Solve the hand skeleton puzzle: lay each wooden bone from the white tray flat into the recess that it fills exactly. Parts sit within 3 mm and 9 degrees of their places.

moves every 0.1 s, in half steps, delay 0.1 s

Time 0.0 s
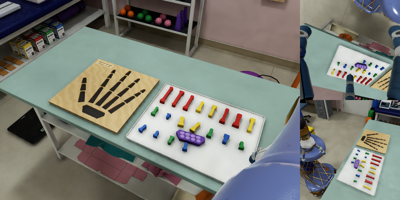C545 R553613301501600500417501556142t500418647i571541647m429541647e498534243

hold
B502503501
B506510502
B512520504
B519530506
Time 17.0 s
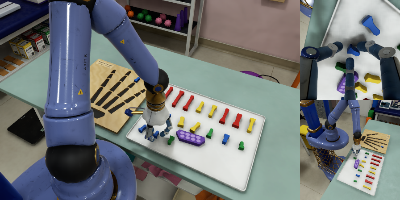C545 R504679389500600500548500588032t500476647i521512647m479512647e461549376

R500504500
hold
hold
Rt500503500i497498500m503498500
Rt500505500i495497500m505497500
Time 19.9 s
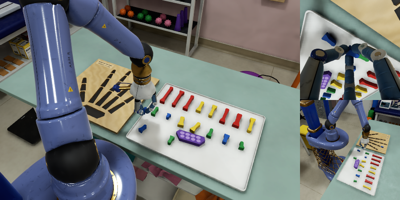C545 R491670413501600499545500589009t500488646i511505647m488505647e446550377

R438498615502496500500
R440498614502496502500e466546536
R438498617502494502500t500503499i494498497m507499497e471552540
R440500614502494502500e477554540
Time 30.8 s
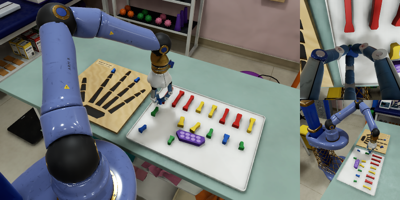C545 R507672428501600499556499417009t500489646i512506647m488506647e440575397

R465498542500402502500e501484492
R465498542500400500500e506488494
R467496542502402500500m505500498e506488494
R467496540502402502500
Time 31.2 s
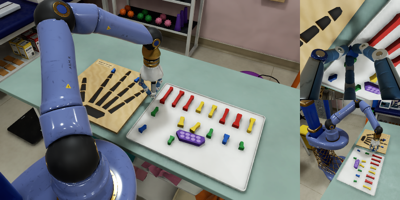C545 R499672437501600500597499476009t500489646i512506647m488506647e440572396

R467498540500404502500
R469500540500406500500
R472504534500420500500
R478506526502438500500e504504504
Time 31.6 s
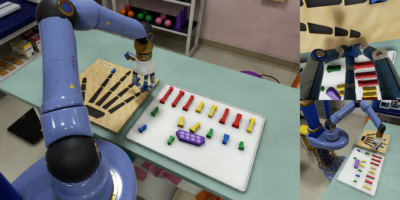C545 R493671445501600500593500537009t500489646i512506647m489507647e442570395

R487512517502458500500i494499497
R491516511500474500500
hold
hold
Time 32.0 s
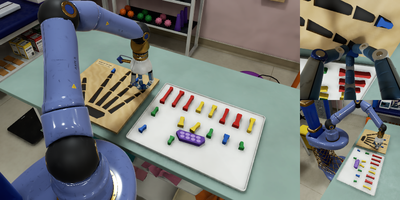C545 R490674449501600500574500567009t500489646i512506647m488507647e443571396

R500500498
R500500500500500500500
R500502500
R500508498
R500514498
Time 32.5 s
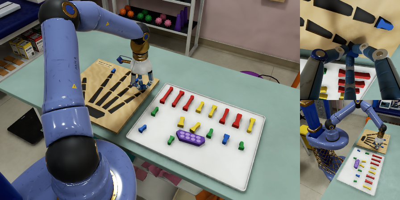C545 R490674449501600500574500567009t500489646i512506647m488507647e443571396

R500516500500498500500
R500516500
R500512500
R500510500
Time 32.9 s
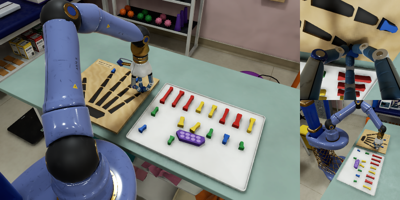C545 R490678449501600500573500568009t500489646i512506647m488507647e443573397

hold
hold
hold
Ri497500499m503499499
Rt500499500i499500500m501500500
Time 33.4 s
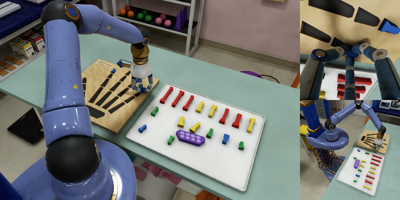C545 R490679449501600500573500568009t500489646i512506647m488507647e443573397

Ri501501500m499501500
Rt500498500i502501500m498501500
Rt500497500i502501500m498502500
Rt500497500i503502500m497502500
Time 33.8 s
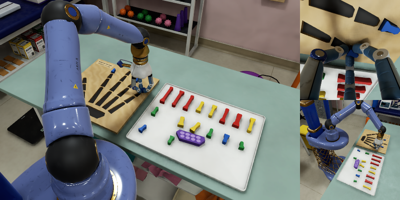C545 R490679449501600500573500568012t500488646i513507647m487507647e443573397

Rt500491500i508505500m492505500
Rt500490500i510507500m490506500
Ri510506500m490506500
Ri508505500m496503500
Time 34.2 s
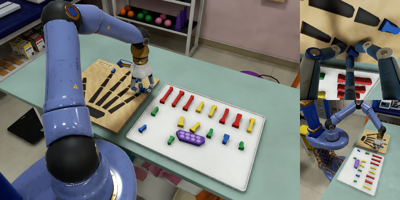C545 R490679449501600500573500568022t500482646i517509646m483510646e443573397

Rm500500501
Rm502499500
Ri498499500
Ri495497501
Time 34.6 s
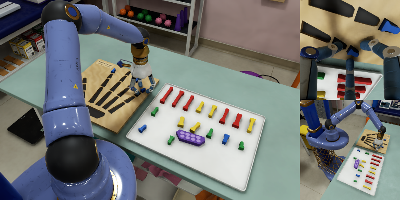C545 R490679449501600500573500568037t500476646i526515646m478513647e443573397

Ri495497500m501499500
hold
R500492498i497498499
R500476500i498498500
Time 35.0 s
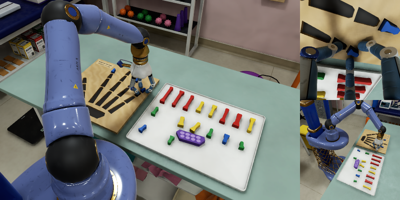C545 R490679449501600500573500568033t500476646i522513647m479512647e443573397

R499468492i499499500
R500470478
R501478454500498500500i500501500
R501484428
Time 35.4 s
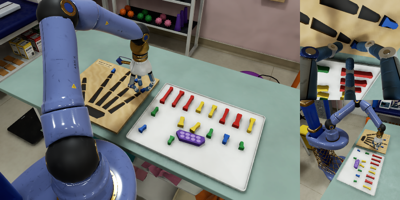C545 R490674447501600500573499568032t500476646i520511646m479512647e443569394

R501490404500498500500e491448457
R502496380500496500500e494444446
R501500368498494500500
R501502366
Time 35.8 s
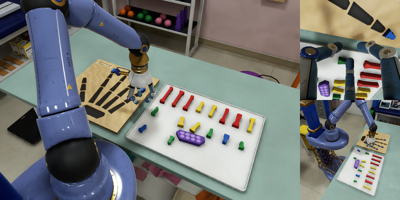C545 R490671424501600501571499570032t500476646i520512646m479512647e442558385

R502504380498496500500
R501508402498496500500
R501512426
R501518452
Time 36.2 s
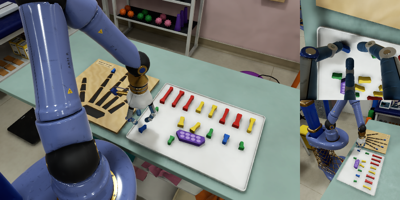C545 R490673400500600501569499572032t500476646i520512646m479512647e446547373

R500516474
R501508490
R500502498498498500500
R500500500
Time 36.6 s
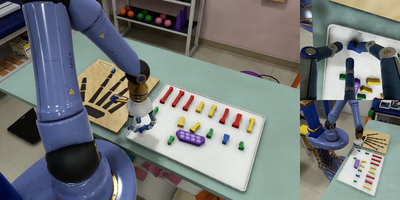C545 R490675395500600501569499572032t500476646i520512646m479512647e449546372

hold
R500506500
R500514500
R500520500
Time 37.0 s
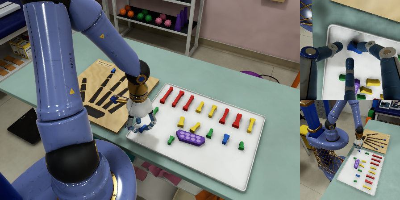C545 R490676395500600500569500573032t500476646i520512646m479512647e449547373

R500518500
R500514500
R500510500
R500506500
